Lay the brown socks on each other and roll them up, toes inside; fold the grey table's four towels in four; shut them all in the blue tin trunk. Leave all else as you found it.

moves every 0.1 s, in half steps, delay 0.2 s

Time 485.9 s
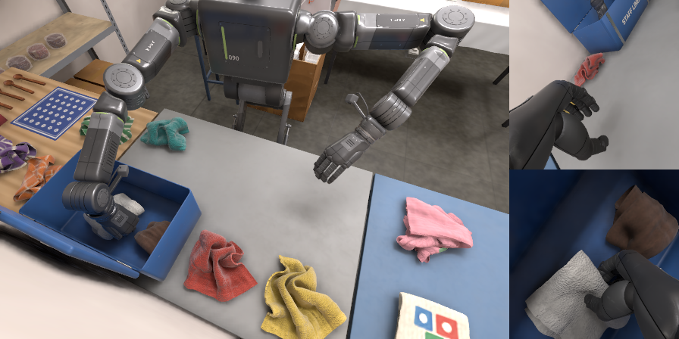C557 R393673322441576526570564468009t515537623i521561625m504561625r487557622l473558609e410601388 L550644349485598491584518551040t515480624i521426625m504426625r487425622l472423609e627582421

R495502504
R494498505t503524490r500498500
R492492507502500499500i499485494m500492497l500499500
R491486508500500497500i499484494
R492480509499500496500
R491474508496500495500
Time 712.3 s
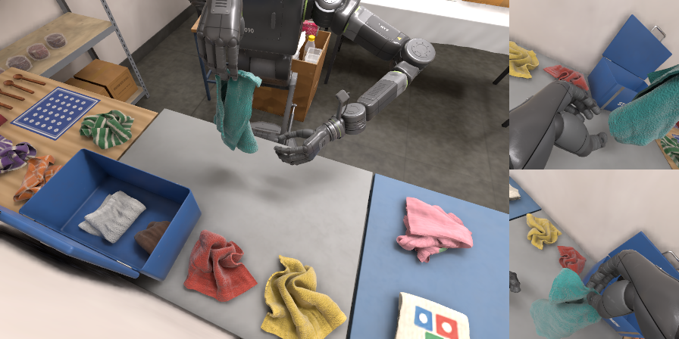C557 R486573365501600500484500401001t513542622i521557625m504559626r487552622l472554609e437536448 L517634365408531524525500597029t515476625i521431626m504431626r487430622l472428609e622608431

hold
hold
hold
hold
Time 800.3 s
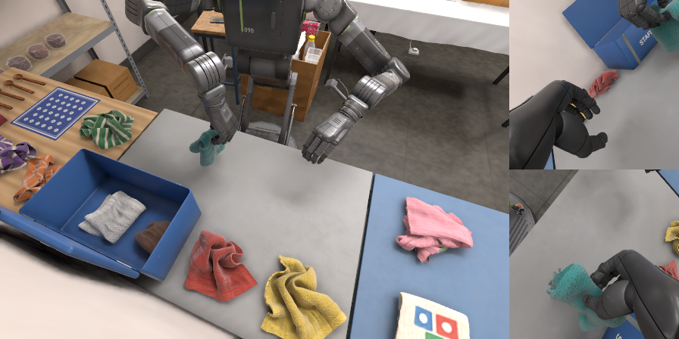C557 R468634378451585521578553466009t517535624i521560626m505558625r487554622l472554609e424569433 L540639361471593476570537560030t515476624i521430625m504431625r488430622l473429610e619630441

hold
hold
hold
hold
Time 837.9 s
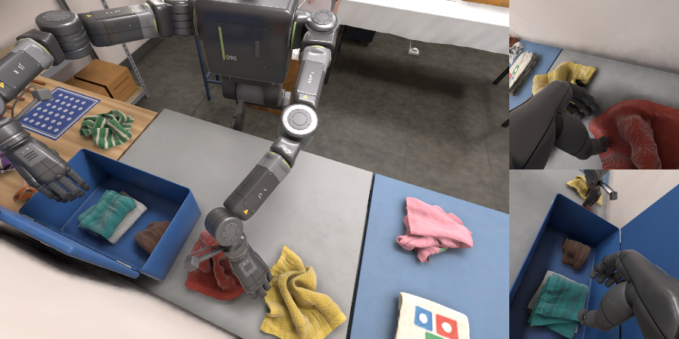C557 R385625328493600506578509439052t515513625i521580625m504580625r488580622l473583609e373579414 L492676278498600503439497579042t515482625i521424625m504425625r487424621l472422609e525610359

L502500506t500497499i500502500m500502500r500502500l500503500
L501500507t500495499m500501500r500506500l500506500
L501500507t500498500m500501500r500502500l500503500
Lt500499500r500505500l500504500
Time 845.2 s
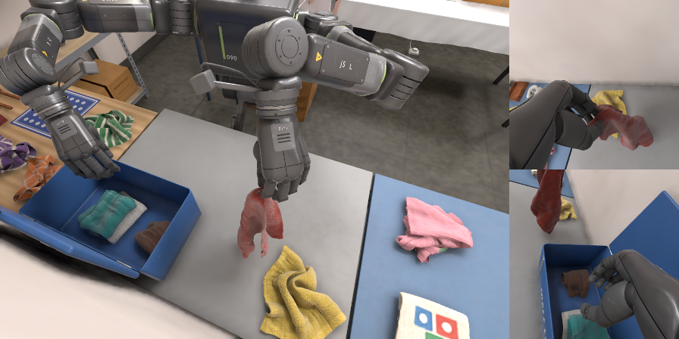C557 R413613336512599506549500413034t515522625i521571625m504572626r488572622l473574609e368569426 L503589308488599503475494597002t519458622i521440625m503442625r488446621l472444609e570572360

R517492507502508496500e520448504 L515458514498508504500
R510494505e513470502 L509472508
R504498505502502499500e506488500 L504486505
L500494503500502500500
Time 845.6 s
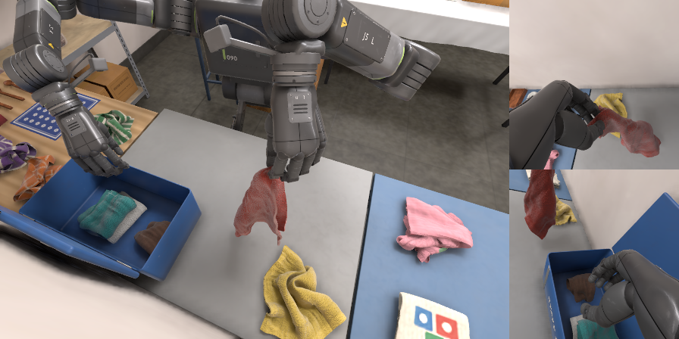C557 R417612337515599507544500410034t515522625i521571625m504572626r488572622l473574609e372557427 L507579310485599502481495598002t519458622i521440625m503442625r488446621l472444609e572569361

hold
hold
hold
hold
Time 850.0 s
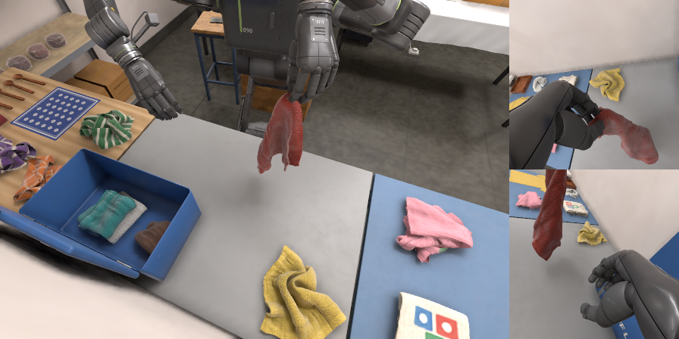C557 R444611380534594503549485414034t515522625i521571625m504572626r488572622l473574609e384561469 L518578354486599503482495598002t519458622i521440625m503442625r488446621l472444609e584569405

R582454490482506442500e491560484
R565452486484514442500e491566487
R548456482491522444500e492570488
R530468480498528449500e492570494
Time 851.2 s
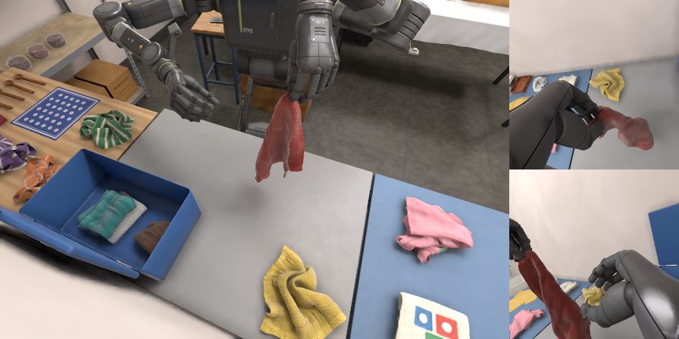C557 R469604371586539467479469407034t515522625i521571625m504572626r488572622l473574609e380600467 L518578354485599503482495598002t519458622i521440625m503442625r488446621l472444609e584569404

R503552534531502499500e500534513
R503542531527500501500e502528511
R505532527521498500500e502522509
R504518520513498500500e501512504
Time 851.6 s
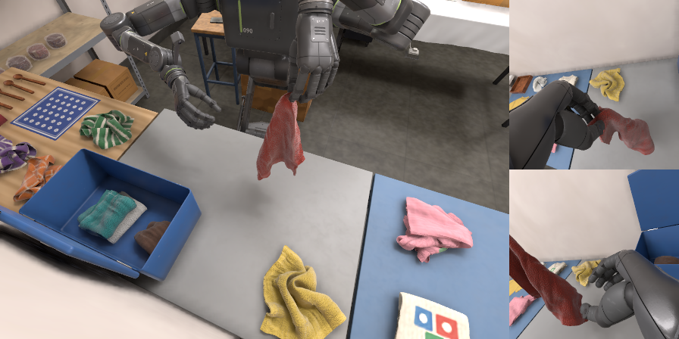C557 R469614376585544472474489404034t515522625i521571625m504572626r488572622l473574609e380606469 L518578354485599503482495598002t519458622i521440625m503442625r488446621l472444609e584569405

R503510513506498500500e500506503
R502502506e500502500
Re502500499
hold
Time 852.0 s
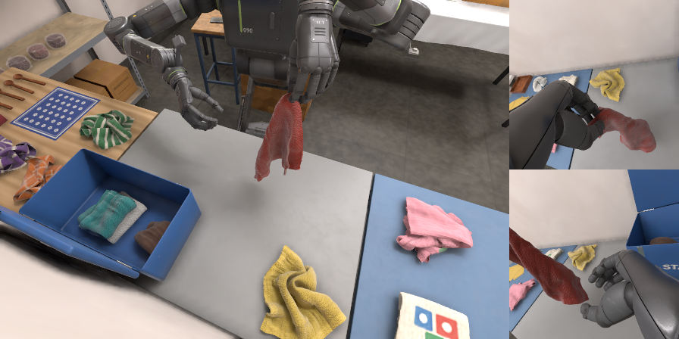C557 R469620381586547478475500403034t515522625i521571625m504572626r488572622l473574609e380610471 L518578354486599503482495598002t519458622i521440625m503442625r488446621l472444609e584569405

hold
hold
hold
hold
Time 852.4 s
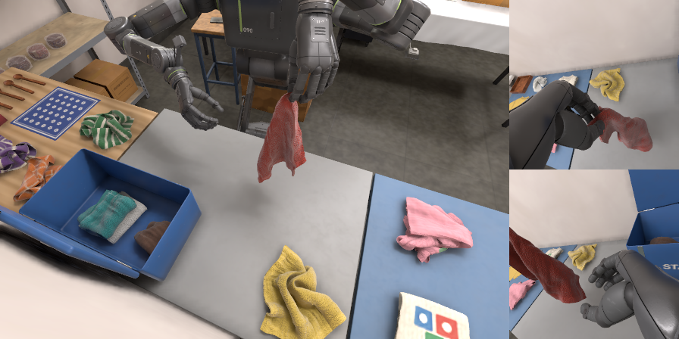C557 R470620381586547478475500403034t515522625i521571625m504572626r488572622l473574609e380610471 L518578354485599503482495598002t519458622i521440625m503442625r488446621l472444609e584569405

hold
hold
hold
hold
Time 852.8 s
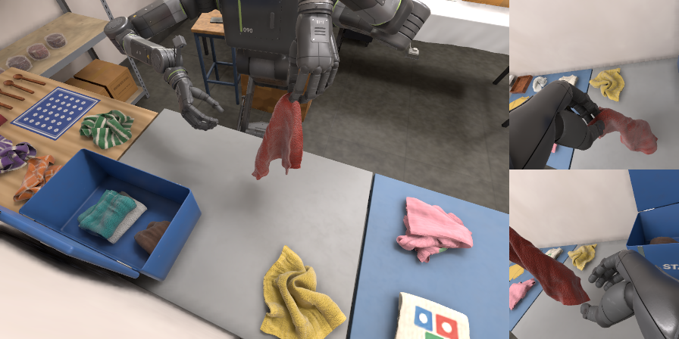C557 R470620381586547478475500403034t515522625i521571625m504572626r488572622l473574609e380610471 L518578354485599503482495598002t519458622i521440625m503442625r488446621l472444609e584569405

hold
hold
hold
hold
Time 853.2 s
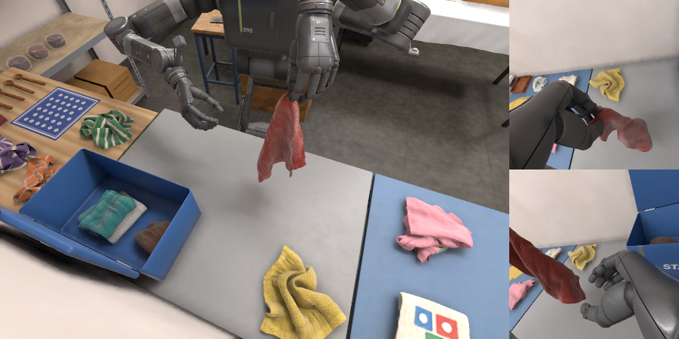C557 R470620381586547478475500403034t515522625i521571625m504572626r488572622l473574609e380610471 L518578354485599503482495598002t519458622i521440625m503442625r488446621l472444609e584569405

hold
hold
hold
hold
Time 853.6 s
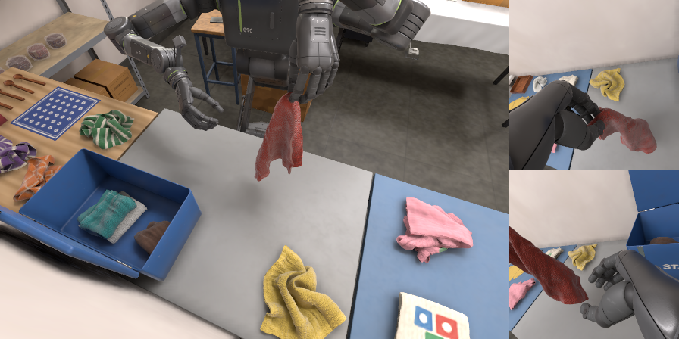C557 R470620381586547478475500403034t515522625i521571625m504572626r488572622l473574609e380610471 L518578354485599503482495598002t519458622i521440625m503442625r488446621l472444609e584569405

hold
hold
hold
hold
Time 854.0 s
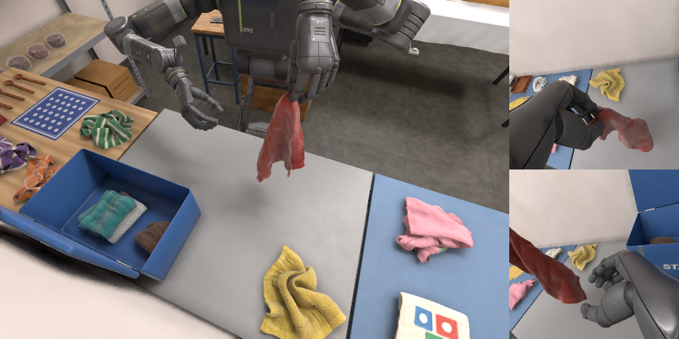C557 R470620381586547478475500403034t515522625i521571625m504572626r488572622l473574609e380610471 L518578354485599503482495598002t519458622i521440625m503442625r488446621l472444609e584569405

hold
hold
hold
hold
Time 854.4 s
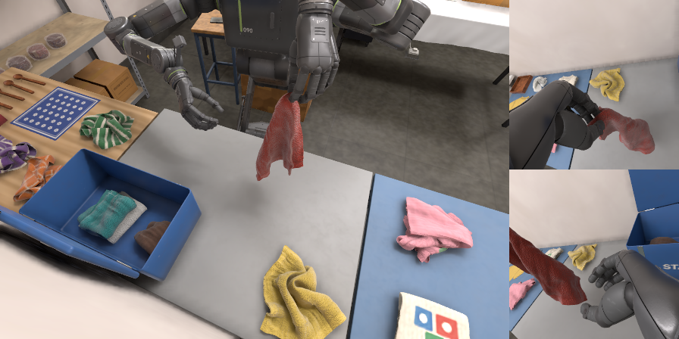C557 R470620381586547478475500403034t515522625i521571625m504572626r488572622l473574609e380610471 L518578354485599503482495598002t519458622i521440625m503442625r488446621l472444609e584569405

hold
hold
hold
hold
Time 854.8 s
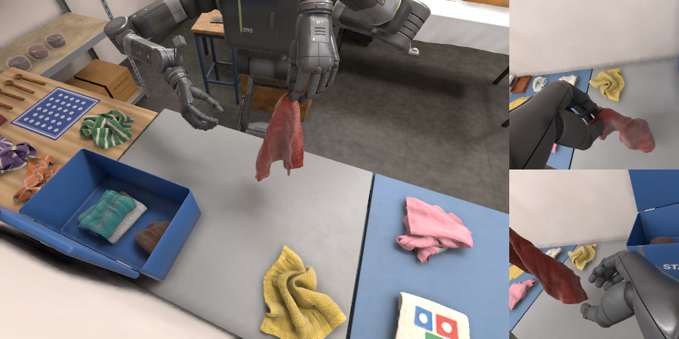C557 R470620381586547478475500403034t515522625i521571625m504572626r488572622l473574609e380610471 L518578354485599503482495598002t519458622i521440625m503442625r488446621l472444609e584569405

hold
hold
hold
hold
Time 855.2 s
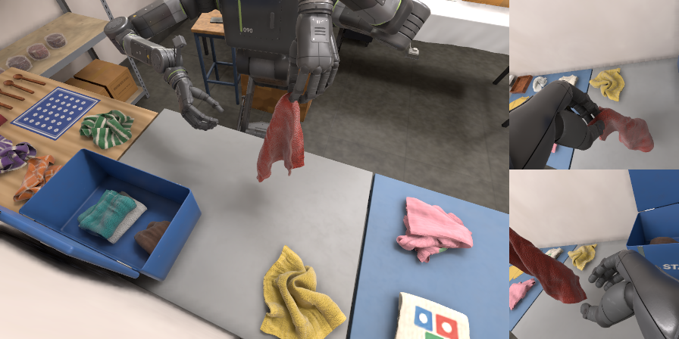C557 R470620381586547478475500403034t515522625i521571625m504572626r488572622l473574609e380610471 L518578354485599503482495598002t519458622i521440625m503442625r488446621l472444609e584569405

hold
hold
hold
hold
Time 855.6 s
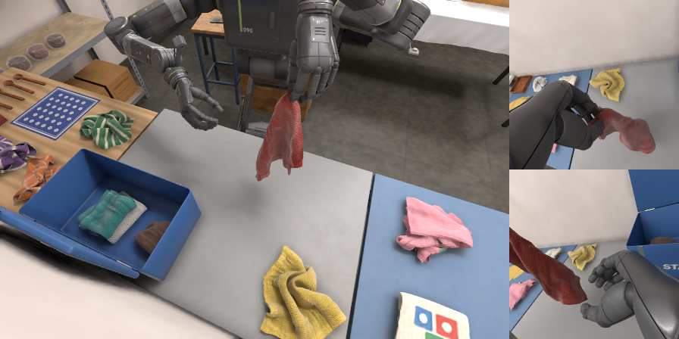C557 R470620381586547478475500403034t515522625i521571625m504572626r488572622l473574609e380610471 L518578354485599503482495598002t519458622i521440625m503442625r488446621l472444609e584569405

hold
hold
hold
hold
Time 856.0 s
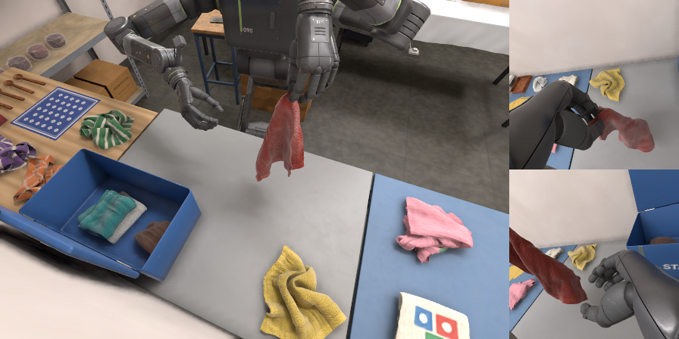C557 R470620381586547478475500403034t515522625i521571625m504572626r488572622l473574609e380610471 L518578354485599503482495598002t519458622i521440625m503442625r488446621l472444609e584569405

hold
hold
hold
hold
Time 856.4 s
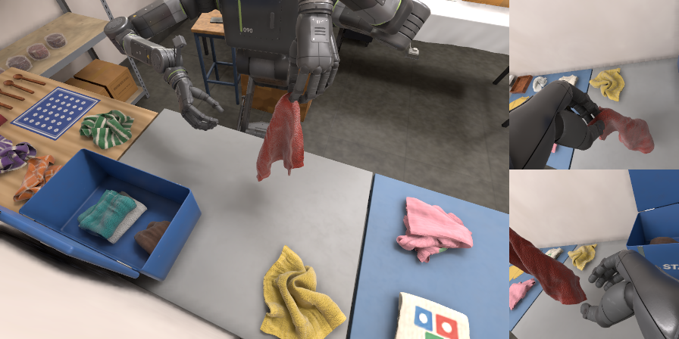C557 R470620381586547478475500403034t515522625i521571625m504572626r488572622l473574609e380610471 L518578354485599503482495598002t519458622i521440625m503442625r488446621l472444609e584569405

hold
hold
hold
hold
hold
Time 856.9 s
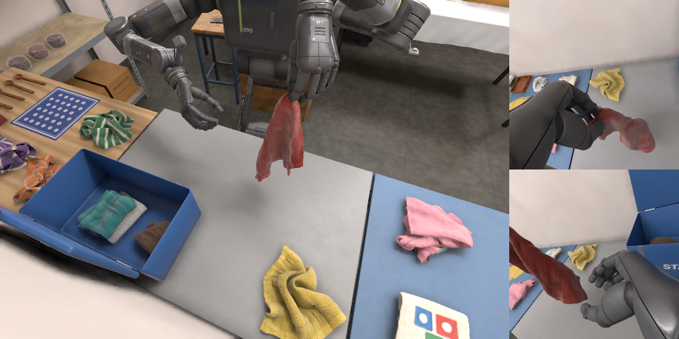C557 R470620381586547478475500403034t515522625i521571625m504572626r488572622l473574609e380610471 L518578354485599503482495598002t519458622i521440625m503442625r488446621l472444609e584569405

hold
L501498504498504501500
L501498504497510500500
L502498506494518500500
L501496507493524501500
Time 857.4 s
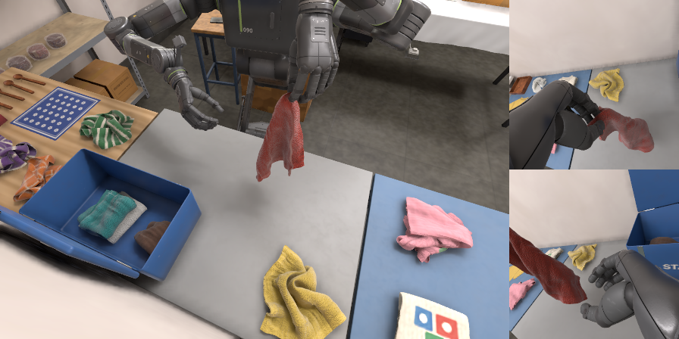C557 R469620381586547478475500403034t515522625i521571625m504572626r488572622l473574609e380610471 L518578355485599502485495599002t519458622i521440625m503442625r488446621l472444609e585569405

L501496510490528501500
L501496510489532502500
L499498511489532502500
L501498510490532501500
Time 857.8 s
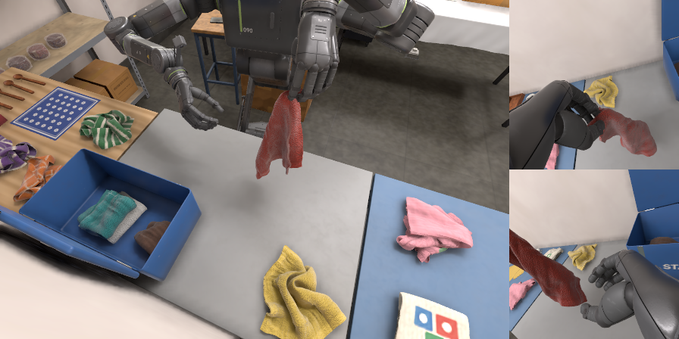C557 R470620381586547478475500403034t515522625i521571625m504572626r488572622l473574609e380610471 L518578355486599499501501600002t520458622i521440625m503442625r488446621l472444609e588571405

L501498510490532501500
L501498510490532501500
L499498511489532502500
L501496510489532502500
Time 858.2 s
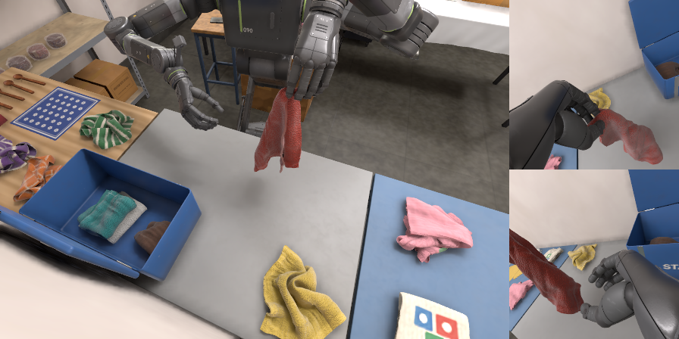C557 R470620381586547478475500403034t515522625i521571625m504572626r488572622l473574609e380610471 L518578357484599495527509596002t520458622i521440625m503442624r488446621l472444609e595575407

L501498510490532501500t497488496
L499498508490534501500
L498498510491534502500
L501498510491532502500m501505499r500501500l500501500e518512508
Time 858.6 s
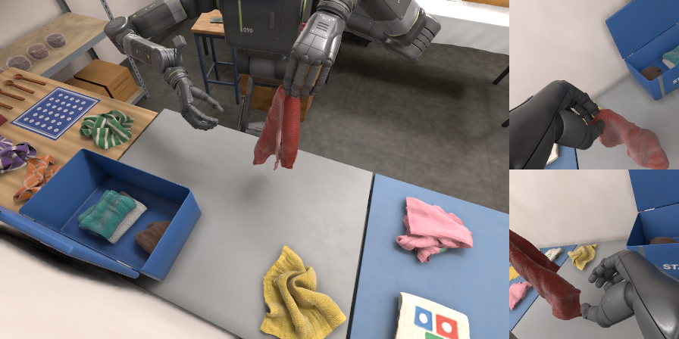C557 R470620381586547478475500403034t515522625i521571625m504572626r488572622l473574609e380610471 L518578359482598491548516586002t520457622i521439626m503442624r488446621l472444609e599579409

L499498511491532502500e519508510
L498498513491532502500t497488495e514510507
L498498513491534502500i499513496e507516502
L495498512494534502500m500504498
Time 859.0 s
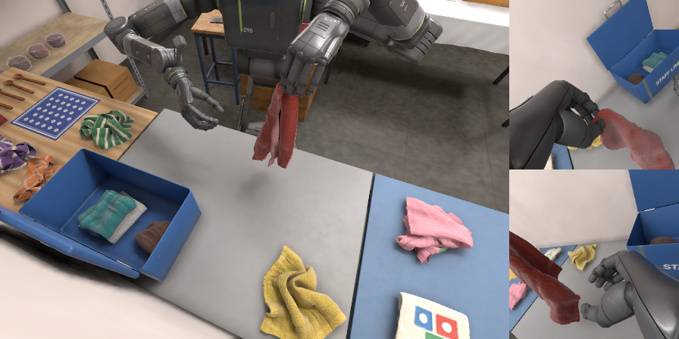C557 R470620381586547478475500403034t515522625i521571625m504572626r488572622l473574609e380610471 L517578360479597490566522572001t521457622i521439626m504443625r488447621l472444609e602581410

L495500512496534501500l500501500
L493500514496534501500r500501500
L495500515494534502500
L495500515494534502500
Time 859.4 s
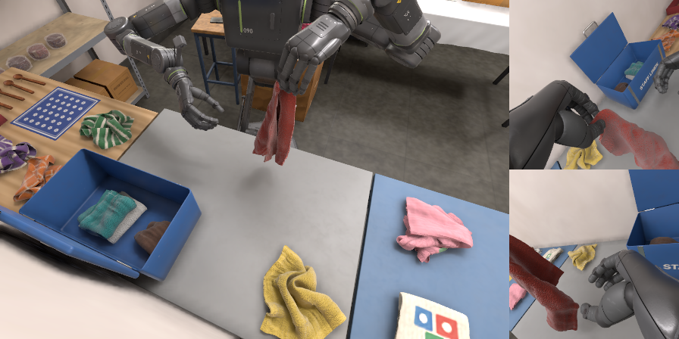C557 R470620381586547478475500403034t515522625i521571625m504572626r488572622l473574609e380610471 L516579362476597491581525553001t521457622i520439626m504444625r488447621l472445609e602584410

L495500512496534501500
L495500512496534501500
L495500512496532501500
L493500514494532502500t496487495
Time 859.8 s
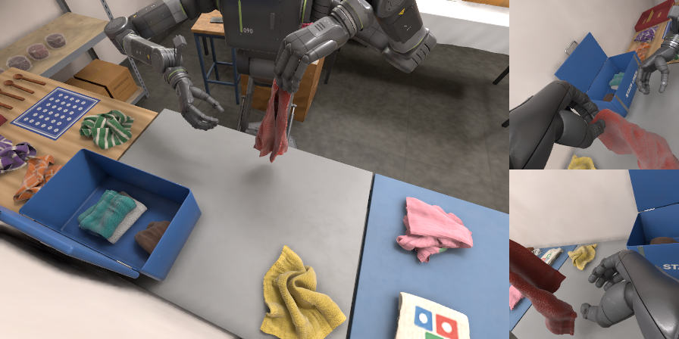C557 R470620381586547478475500403034t515522625i521571625m504572626r488572622l473574609e380610471 L515579364473596494590527535001t521457622i520439626m504444625r488448621l472445609e601586409

L493500514497534503500
L495500512497534503500m501504498
L494500511498534501500i500514495
L492500509500534503500
